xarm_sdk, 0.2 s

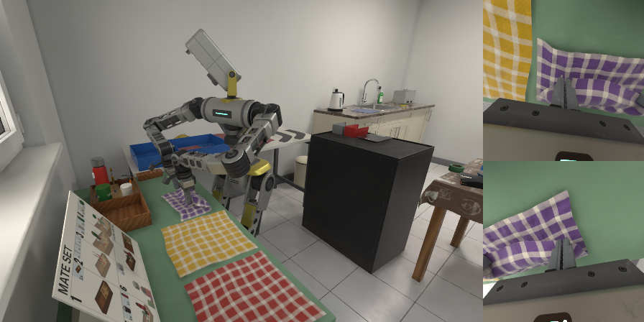R 269 -188 53, -14 5 -99, -34 -94 0, 2. L 326 -25 54, -6 2 -100, -34 -94 0, 2. Base. Camera 902 746 592, -73 -58 -35, -62 78 -1
right.set_servo_cartesian([268.6, -188.1, 53.4, -180.0, 8.9, -19.8])
right.set_gripper_position(14)
left.set_servo_cartesian([325.9, -25.0, 54.3, 179.9, 3.6, -19.9])
left.set_gripper_position(15)
base.move(0.0, 0.0, 0.0)

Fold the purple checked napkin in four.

right.set_servo_cartesian([280.2, -192.1, 44.3, -180.1, 5.2, -19.9])
right.set_gripper_position(0)
left.set_servo_cartesian([338.3, -29.5, 44.4, 179.9, 2.1, -19.9])
left.set_gripper_position(0)
base.move(-0.1, 0.0, 0.0)
